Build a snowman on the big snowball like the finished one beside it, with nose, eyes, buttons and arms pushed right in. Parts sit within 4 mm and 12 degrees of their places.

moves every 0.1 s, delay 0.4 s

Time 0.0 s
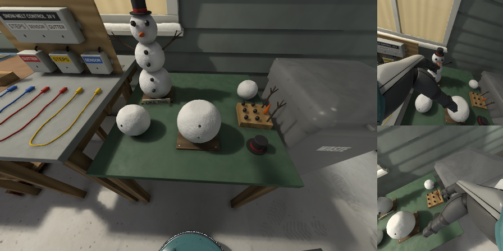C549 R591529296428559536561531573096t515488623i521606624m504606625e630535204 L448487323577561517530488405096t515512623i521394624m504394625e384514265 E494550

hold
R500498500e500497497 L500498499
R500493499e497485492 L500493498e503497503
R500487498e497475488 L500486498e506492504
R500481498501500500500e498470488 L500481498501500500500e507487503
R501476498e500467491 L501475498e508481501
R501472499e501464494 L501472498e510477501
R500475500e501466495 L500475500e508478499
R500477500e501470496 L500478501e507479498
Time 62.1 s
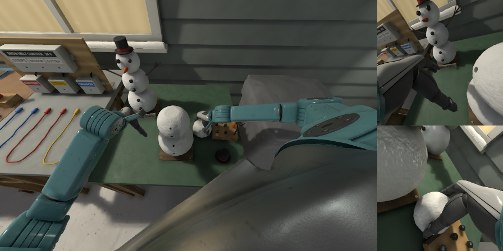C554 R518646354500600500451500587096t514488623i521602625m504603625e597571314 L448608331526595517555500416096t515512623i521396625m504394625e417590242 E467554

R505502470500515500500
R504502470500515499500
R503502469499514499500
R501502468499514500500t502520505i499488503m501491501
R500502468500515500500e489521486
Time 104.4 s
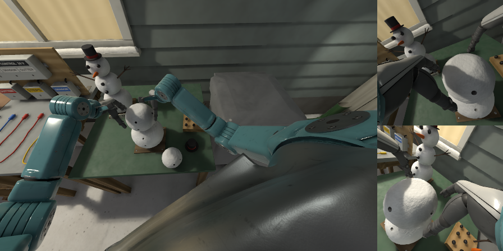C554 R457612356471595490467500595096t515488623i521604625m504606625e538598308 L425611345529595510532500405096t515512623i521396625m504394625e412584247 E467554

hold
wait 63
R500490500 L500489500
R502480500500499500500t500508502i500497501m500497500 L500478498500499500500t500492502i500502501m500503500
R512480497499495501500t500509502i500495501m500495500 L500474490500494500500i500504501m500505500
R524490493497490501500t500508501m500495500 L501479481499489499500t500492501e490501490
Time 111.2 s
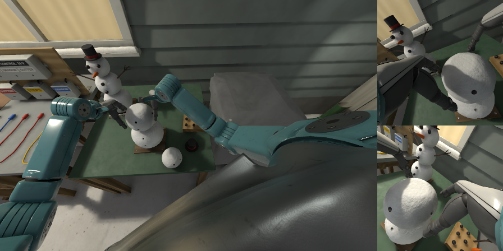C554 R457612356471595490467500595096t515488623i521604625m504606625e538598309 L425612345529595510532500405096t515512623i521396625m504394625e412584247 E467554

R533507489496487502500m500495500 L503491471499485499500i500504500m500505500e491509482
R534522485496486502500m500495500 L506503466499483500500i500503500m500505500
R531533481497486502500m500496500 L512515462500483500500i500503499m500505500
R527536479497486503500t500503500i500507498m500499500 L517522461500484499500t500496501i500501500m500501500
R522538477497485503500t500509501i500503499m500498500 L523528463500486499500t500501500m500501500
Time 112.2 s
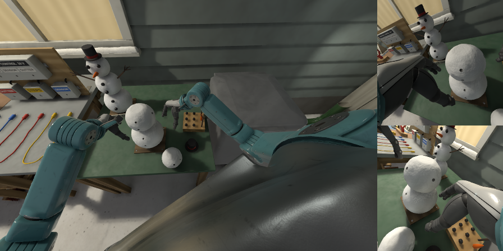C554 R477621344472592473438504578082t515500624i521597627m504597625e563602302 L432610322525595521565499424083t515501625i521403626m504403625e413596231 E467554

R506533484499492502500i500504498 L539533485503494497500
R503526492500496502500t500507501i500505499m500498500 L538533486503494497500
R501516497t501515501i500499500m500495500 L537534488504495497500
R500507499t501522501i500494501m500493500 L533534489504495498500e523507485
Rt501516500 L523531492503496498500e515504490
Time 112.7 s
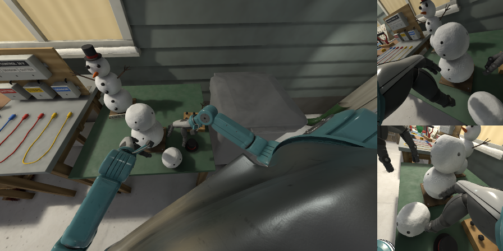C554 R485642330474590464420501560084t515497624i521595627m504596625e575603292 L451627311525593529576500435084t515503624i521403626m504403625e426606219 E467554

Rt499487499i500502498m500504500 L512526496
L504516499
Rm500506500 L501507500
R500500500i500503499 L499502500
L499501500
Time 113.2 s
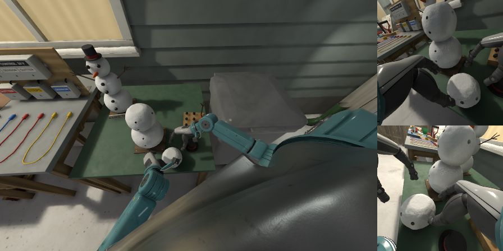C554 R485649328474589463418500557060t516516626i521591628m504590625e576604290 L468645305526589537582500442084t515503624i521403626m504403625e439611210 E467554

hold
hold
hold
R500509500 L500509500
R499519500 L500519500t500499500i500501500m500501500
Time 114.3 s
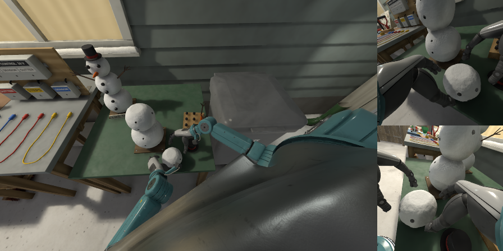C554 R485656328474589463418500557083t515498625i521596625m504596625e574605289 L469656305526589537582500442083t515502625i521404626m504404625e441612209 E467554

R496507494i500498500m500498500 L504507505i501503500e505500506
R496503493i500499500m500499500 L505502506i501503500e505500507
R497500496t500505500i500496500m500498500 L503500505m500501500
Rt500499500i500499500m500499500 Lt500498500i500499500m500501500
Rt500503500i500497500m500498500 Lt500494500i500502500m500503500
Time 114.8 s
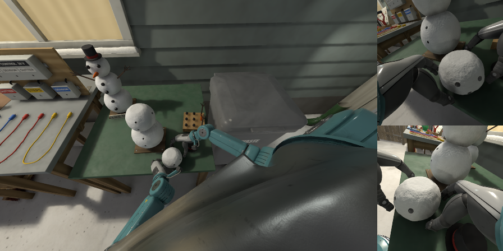C554 R484668327474589463418500558077t515501625i521593626m504593625e570606288 L470668306526589537582500442075t515498625i521407626m504408625e442612211 E467554

Rt501507500i500495500m500497500 Lt500495500i500501500m500502500
Lt500493500i500504500m500503500
Rt501507500i500494500m500497500
Rt501507500i500493500m500497500 Lt501494500i500506500m500503500
R500499500m500497500 L500499500t501494500i500506500m500503500
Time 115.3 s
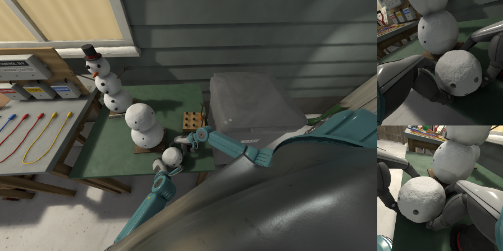C554 R483668325474589463418500557072t515504625i521590625m504591625e570607287 L471668308526589537582500443068t515493625i521409626m504411625e444611213 E467554

R500493499t501508500i500493500 L500493500i500507500m500503500
R500485499i500493500m500498500 L501485500t501493500m500503500
R501479499 L500478500
R501474500500501500500 L500473500500502500500i500506500
R501466499499503500500 L499467501500503500500t501492499e490499500
R501460498499504500500t501508500i500492500m500499500 L498460502500504500500i500507500m500501499e488498503
R501457498500504500500 L499457502500504500500t501493499m500502499e489498504
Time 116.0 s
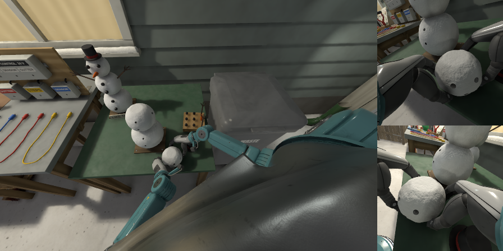C554 R483665325474589463418500558066t514506624i521588625m504585625e571607287 L471665308526589537582500443063t515491625i521411625m504416625e443611212 E467554

R501456498500503500500 L499455502501504500500t502492500i500508500m500502500e491497507
R501456498500503500500 L499455502500504500500m500502500
R501456499500504500500e500498504 L498455502500504500500
R501456498499504500500e498499506 L499456502500504500500
R500456498499504500500e496498510 L498455502500505500500
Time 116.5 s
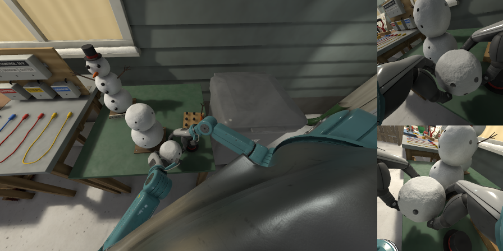C554 R484647325472589465422500562065t514507624i521588625m504584625e576605287 L471647308528589536579500439059t514489624i521412625m504418625e439611212 E467554

R499457500500504500500e493498514 L496455505500505500500
R496457503500505500500 L493456508500506500500
R491459507499507500500 L487459514500508500500
R486463511499510500500 L481462520500511500500e479483528
R481470516500512500500 L475468526500513500500e462475529
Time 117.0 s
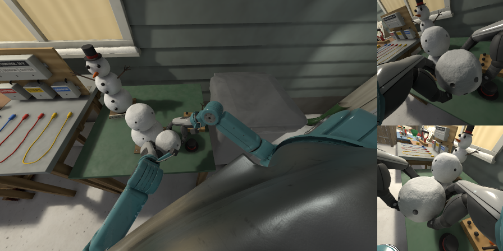C554 R484626324470589466426500567065t514507624i521588625m504584625e576604289 L470626308530589534575500433057t514489624i520413625m504420625e436609218 E467554

R477475519500512500500 L471474529501513500500e451468527
R474479520500512500500 L469478530501513500500e451464522
R474480519500513500500 L469479531500513500500e459464518
R474480519500513500500 L470479531500513499500e472468516
R474481520500512500500 L471480530500513499500t502491499m500501500
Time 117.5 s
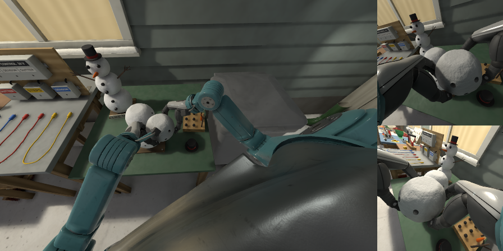C554 R479603330464589472439500579065t514507624i520588625m504584625e565603299 L462603316536589528562500421057t514489624i520413625m504420625e426602232 E467554

R474485520500511500500 L471484530501512499500
R474489520500511500500 L472489529501511500500
R474496519500509500500e476490509 L474496527501509500500
R475503518501507500500e487488512 L477502525500507500500t502493500
R479507516501505500500e492490509 L481506521500505500500t502495500i501505500m500499500
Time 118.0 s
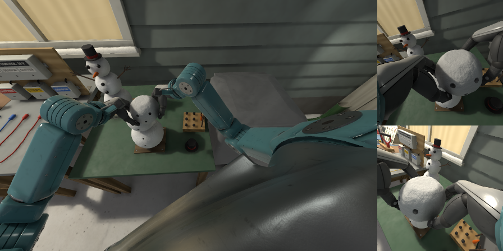C554 R466592341459589481459501591064t514507624i520588625m504584625e546599308 L446593332542589518541499409056t514489624i520414625m504420625e408584242 E467554

R483508514500503500500e492494504 L485507517501504500500t502496500i501504500
R489506508500501501500 L491506509t503496500
R494503503t502508500i501492500m500498500 L497503504
R497501500500500500500 Lt503494500i500505500
Lt503493500m500501500
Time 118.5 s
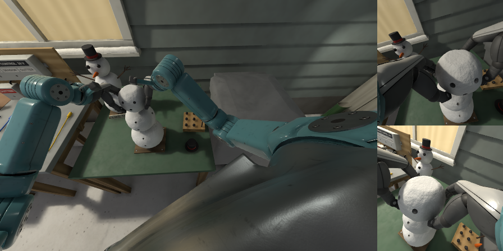C554 R454591351457589488475500597063t514508624i520588625m504584625e536594314 L433591345544589511526499403055t513488624i520414625m504421625e406575249 E467554

Ri500492500 Lt503492500i500506500
hold
hold
R497506501499496500500 L502506498499497500500t502496500i500503500
R496510502499493500500t502504500i501494500m500501500 L501510497499494500500t500501500i500499500
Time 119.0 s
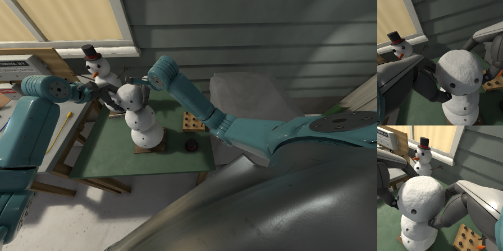C554 R451592353456589489477500597060t513509624i521587625m504582625e534593314 L430592348545589511524500403056t514488624i521414625m504420625e406573251 E467554

R497509502499494499500t502501500i501497500m500502500 L502508497499494500500t501500500i501500500
R498504500499496500500t502500500 L502504498t501499500i500501500
R498501500500498500500m500502500
Rt503501500
R499501499i500496501 L502501499
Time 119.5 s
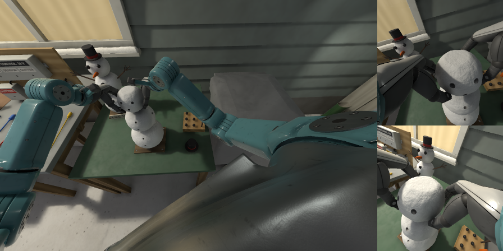C554 R451595354457589486472501596061t513509624i521587625m504582625e535593314 L430595348544589513529499404057t513489624i520413625m504421625e406575250 E467554

R499501499 Li501501500
Rt503502500i501495501
Rt502502500i501498500 Lt502497500
Rt502506500i500497500m500498500 Lt503497500
Rt501509500i500495500m500497500
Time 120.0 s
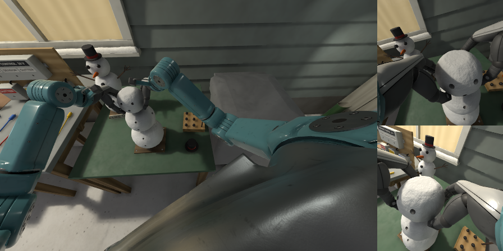C554 R451595354457589485470502595063t514508624i521587625m504585625e535593314 L430595347544589513530499405057t512489624i520413625m504421625e407576249 E467554

Lt503497500i501502500
Rt502509500m500498500 Lt503497500
Rt502505500i500495500 L502500500500499500500
R499502500t502504500i500496500m500501500 L503501500
R499503500499498501500t502502500i500497500 L503502499499499500500t503496500
R499504500 L503503499499499501500
R500503501500498501500t502501500i501497500
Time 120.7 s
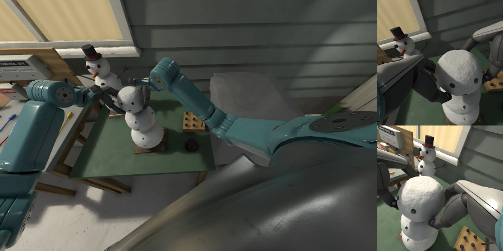C554 R451595354457589485470502595060t513510624i521587626m504582625e535593314 L430595347544589513530499405057t513489624i520413625m504421625e406576249 E467554

L503502500i500503500
R499501500t502502500 L503501499t503499500i500499500m500497500
Rt502499500i501500500m500503500 Lt503507500i501493500m500489500
Rt502493500i501505500m500509500 L502501499500499500500t504514500i501486500m500484500
Rt502489500i500508500m500513500 Lt504516500i501485499m500486500
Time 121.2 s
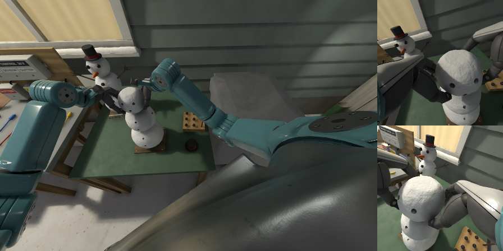C554 R451596354456589484469502595061t513510624i520588625m504583625e536594314 L430596347543589513532498405056t513489624i521413625m504421625e407576249 E467554

Rt502489500i500508500 Lt505513500i500493500
Rt502491500 Lt503508499i500502500
Rt501497500 Lt499500500i500506500
Lt497496500i500504500
hold
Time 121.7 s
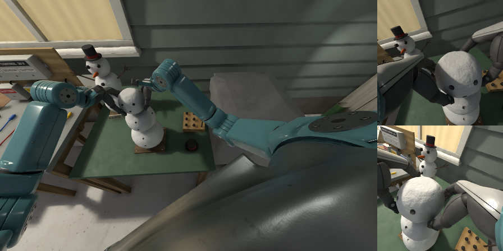C554 R451597354456588484468502595073t514504624i521592626m504591625e536594314 L430596348543589513532499405082t516501624i521400625m504406625e407576249 E467554

Rt500501500
L499500500
R502500501 L497500499
R505500502 L495500498
R507500502 L494500498
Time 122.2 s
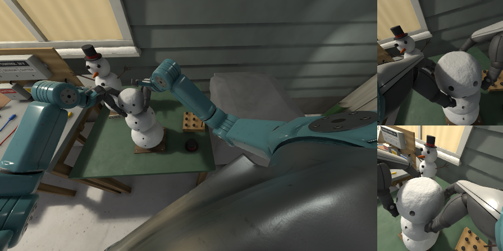C554 R451597354456588484468502595085t516497624i521597625m504596625e536594314 L430596347543589513532499405085t516504624i521403625m504404625e407576249 E467554

R507500502 L494500498
R506501502 L494500498
R504501501 L495500498
hold
hold
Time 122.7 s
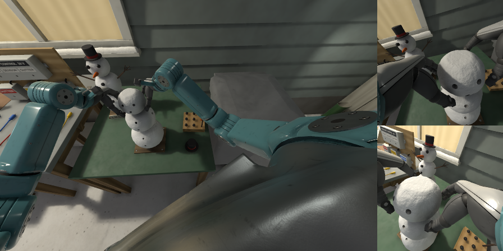C554 R453597355456588484468501595084t516497624i521597625m504596625e538594314 L428596347543589513532498405085t515503624i521403625m504404625e406576249 E467554

hold
L490500497
L479500493
L475500491502497498500
L477501490503493495500
L485502491505489493500
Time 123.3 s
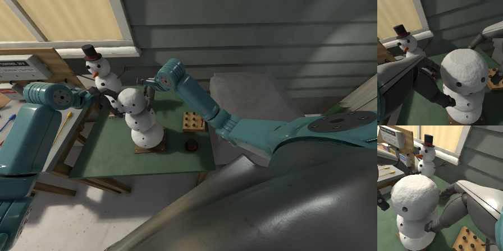C554 R454597355456588484468502595084t516497624i521597625m504596625e539594314 L427596346543589513532499405085t515503624i521403625m504404625e405576248 E467554

L493503492506487491500
L500504493507486491500
L504504493508486491500
L507504493508486491500
L509503492509487491500
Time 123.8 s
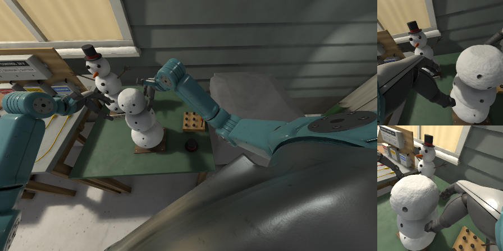C554 R454597355456588484468502595084t516497624i521597625m504596625e539594314 L416597342546586521541500409085t515503624i521403625m504404625e401579240 E467554

L511503493509488490500
L512504493509488490500e518522482
L512503493510488490500
L512503494510488490500
L512502496510489489500
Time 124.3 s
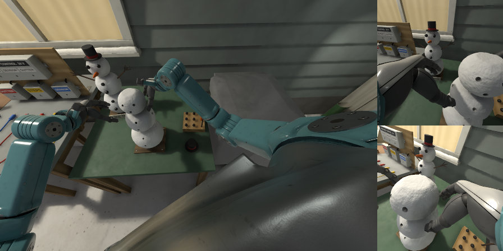C554 R454597355456588484468502595084t516497624i521597625m504596625e539594314 L419598339551573545563504422085t515503624i521403625m504404625e406591230 E467554

L512502499510490489500e526516489
L510501505508492492500e515507497
L507501511505495495500e505501505
L503501510502498497500e498497507
L502500506e495497504
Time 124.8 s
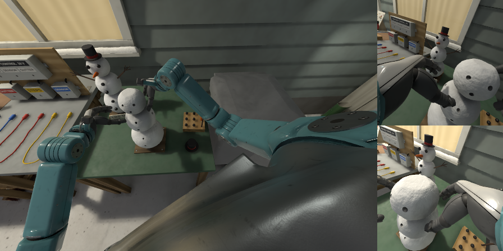C554 R454597355456588484468502595084t516497624i521597625m504596625e539594314 L425599337551553568579502439085t515503624i521403625m504404625e419603221 E467554

L500500503
L500500503
L500500503
L501500503e495497502
L500500502e491496501
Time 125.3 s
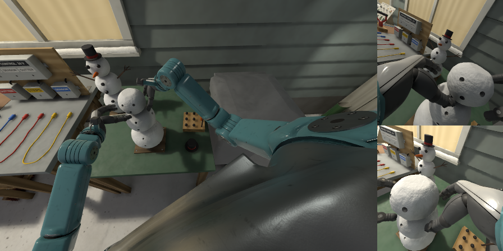C554 R454597355456589484468502595084t516497624i521597625m504596625e539594314 L428598340550542576584500445085t515503624i521403625m504404625e422604222 E467554

L499500501e492496501
Le496498500
hold
hold
hold
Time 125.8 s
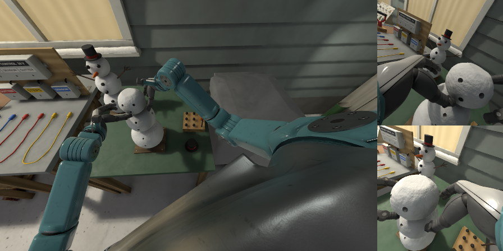C554 R454597355456588484468502595084t516497624i521597625m504596625e539594314 L428598342550542576584500445085t515503624i521403625m504404625e420603223 E467554

hold
L500500501
hold
hold
hold
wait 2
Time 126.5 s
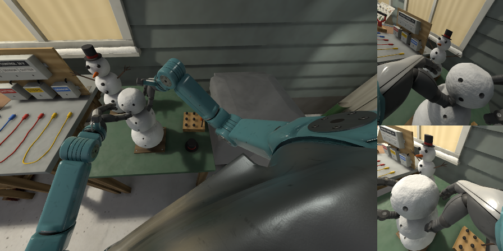C554 R454597355456588484468502595084t516497624i521597625m504596625e539594314 L428598342550542576584500445085t515503624i521403625m504404625e419602223 E467554

hold
hold
hold
hold
hold
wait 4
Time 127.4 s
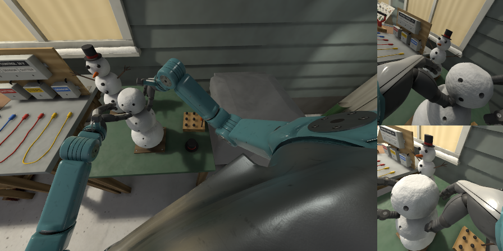C554 R454597355456588484468502595084t516497624i521597625m504596625e539594314 L428598342550542576584500445085t515503624i521403625m504404625e419602223 E467554

hold
hold
hold
hold
hold
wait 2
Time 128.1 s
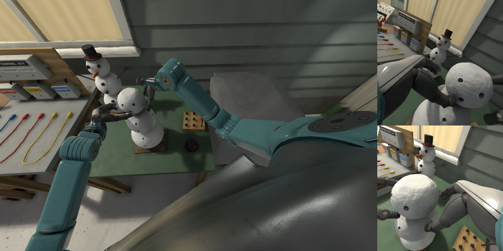C554 R454597355456588484468502595084t516497624i521597625m504596625e539594314 L428598342550542576584500445085t515503624i521403625m504404625e419602223 E467554

hold
hold
hold
hold
hold
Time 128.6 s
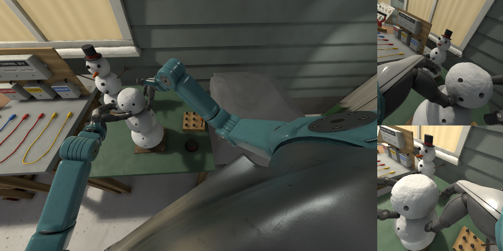C554 R454597355456588484468502595084t516497624i521597625m504596625e539594314 L428598342550542576584500445085t515503624i521403625m504404625e419602223 E467554

hold
hold
hold
hold
hold
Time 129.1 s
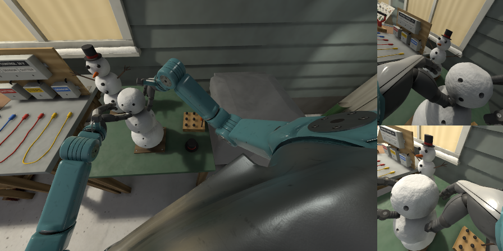C554 R454597355456588484468502595084t516497624i521597625m504596625e539594314 L428598342550542576584500445085t515503624i521403625m504404625e419602223 E467554

hold
hold
hold
hold
hold
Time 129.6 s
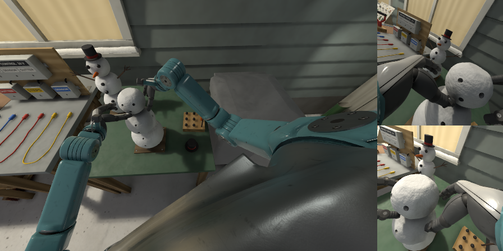C554 R454597355456588484468502595084t516497624i521597625m504596625e539594314 L428598342550542576584500445085t515503624i521403625m504404625e419602223 E467554

hold
hold
hold
hold
hold
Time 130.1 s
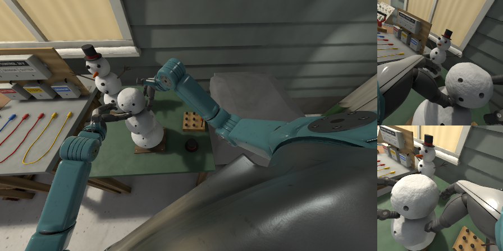C554 R454597355456588484468502595084t516497624i521597625m504596625e539594314 L428598342550542576584500445085t515503624i521403625m504404625e419602223 E467554

hold
hold
hold
hold
hold
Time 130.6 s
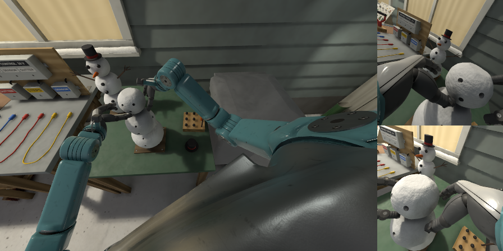C554 R454597355456588484468502595084t516497624i521597625m504596625e539594314 L428598342550542576584500445085t515503624i521403625m504404625e419602223 E467554

hold
hold
R496500501501495500500t500501500i500499500m500499500 L508498498496506503500t500497500i500502500m500502500
R491500502501490500500t500507500i500494500m500493500 L514496496492512506500t500492500i500507500m500507500
R491500503501487500500t500512500i500488500m500488500 L508495500491515508500t500487500i500513500m500513500
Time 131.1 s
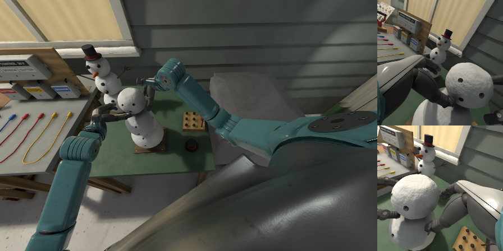C554 R454597355456588484468502595084t516497624i521597625m504596625e539594314 L428598342550542576584500445085t515503624i521403625m504404625e419602223 E467554

R492500504500487501500t499512500i500489500m500488500 L501497505491515508500t500488500i500512500m500512500
R493499504500487501500t499501500i500499500m500499500 L498497509491515508500t500495500i500503500m500501500
R493499502500488500500t500504500i500498500m500499500 L499497509492514508500t500495500i500502500m500499500
R495497500500492500500t501508500i500496500m500499500 L500496506496509505500t500496500
R498496499t501511500i501493500 L501495502499504502500t501491500i500507500m500504500
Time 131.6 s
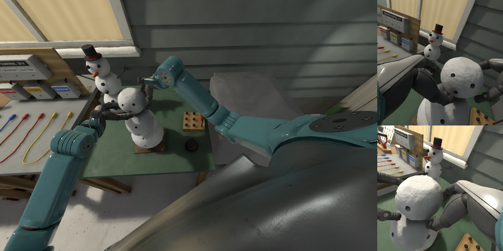C554 R451597356459589479454500589068t516505624i521588626m504587625e538592316 L432597341557554562573500432066t515494624i521413625m504413625e411597226 E467554

R499494498t501510500i501492500m500496500 L503494500t501490500m500505500
R498493498 L503493501t501490500i501509500m500505500
R498492498 L502491501t501491499i501509500m500504500
R498491498 L503490501t501493499i501508500m500502500
R498491497 L503491501t501495499i501506500
